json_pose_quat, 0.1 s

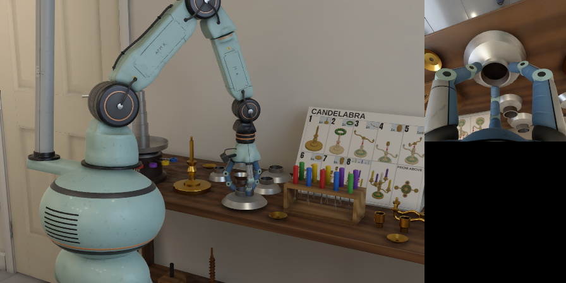R 320 -230 55, 0 0 -100, 71 70 0, 53, tips 0 -35 146, 30 18 146, -29 17 146. Base. Camera -1218 -1047 626, 83 50 -24, 52 -85 0
{"arm": {"position": [0.320, -0.230, 0.055], "rotation": [0.001, -0.386, -0.922, -0.002], "gripper": 0.053, "thumb": [0.000, -0.035, 0.146], "index": [0.030, 0.018, 0.146], "middle": [-0.029, 0.017, 0.146]}, "base": [0.000, 0.000, 0.000]}

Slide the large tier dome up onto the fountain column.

{"arm": {"position": [0.322, -0.219, 0.094], "rotation": [0.001, -0.387, -0.922, -0.002], "gripper": 0.038, "thumb": [0.000, -0.023, 0.143], "index": [0.015, 0.009, 0.140], "middle": [-0.014, 0.008, 0.140]}}
